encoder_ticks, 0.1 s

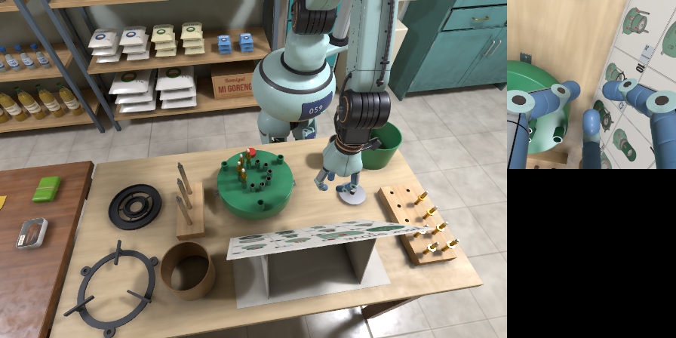R joints 29 32 107 3 38 6, 422 -236 184, -1 0 -100, 80 -60 0, 26, tips 0 -21 147, 18 10 146, -18 10 146. Torso joints 317. Base. Camera 654 -610 766, -52 30 -80, 52 86 -1
2375,2412,3260,2081,2478,2119,26,0,-21,147,18,10,146,-18,10,146,317,0,0,2048

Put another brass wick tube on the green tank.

2314,2440,3211,2082,2496,2143,26,0,-21,147,18,10,146,-18,10,146,317,0,0,2048
